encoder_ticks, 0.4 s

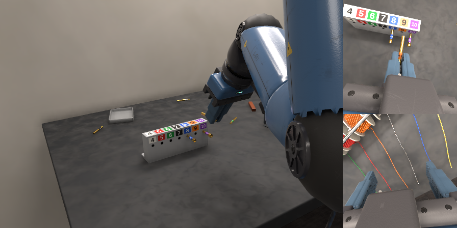R joints -13 13 101 0 -114 13, 491 -120 100, 0 0 -100, 0 -100 0, 94. L joints -4 -33 139 -18 -76 32, 339 265 121, 51 27 -82, 47 -88 0, 7. Torso joints 712. Base. Camera -264 362 350, 94 0 -34, -2 -100 -5
1899,2194,3195,2048,755,2197,94,2000,1668,3634,1840,1183,2411,7,712,0,0,2048

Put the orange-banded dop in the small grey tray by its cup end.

1899,2194,3194,2048,756,2197,94,2019,1678,3630,1849,1182,2391,0,711,0,0,2048
